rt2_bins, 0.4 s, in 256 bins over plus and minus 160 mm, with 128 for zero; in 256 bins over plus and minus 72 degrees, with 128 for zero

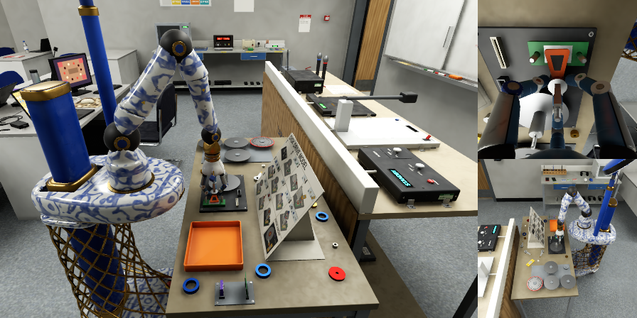R 321 154 847, 1 0 -100, -95 32 0, 30, tips 0 -23 147, 21 11 147, -20 12 146. Base. Camera 557 -789 1512, -12 87 -47, 99 14 0

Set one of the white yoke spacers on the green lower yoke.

0 128 128 151 128 128 128 187 128 125 127 130 129 127 126 129 128 128 128 128
